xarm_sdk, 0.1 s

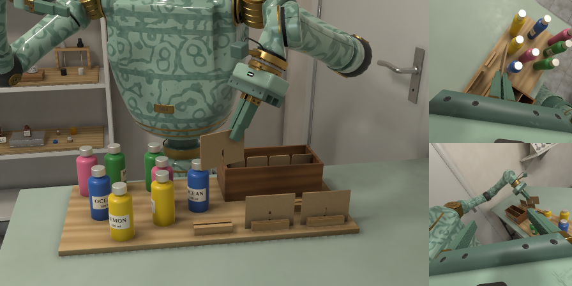R 413 -85 1226, -2 98 -18, 98 -2 -19, 110. L 575 302 1029, 36 -33 -87, -69 -73 -1, 2. Base. Camera 1441 506 1370, -89 -25 -38, -27 96 1
right.set_servo_cartesian([412.6, -85.3, 1225.7, -132.2, -74.8, 42.3])
right.set_gripper_position(850)
left.set_servo_cartesian([574.8, 301.7, 1028.7, -179.3, -29.4, -43.6])
left.set_gripper_position(16)
base.move(0.0, 0.0, 0.0)

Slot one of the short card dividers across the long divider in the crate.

right.set_servo_cartesian([412.6, -85.2, 1225.8, -132.4, -74.8, 42.4])
left.set_servo_cartesian([548.6, 300.3, 1027.2, -179.3, -29.4, -34.1])
left.set_gripper_position(0)
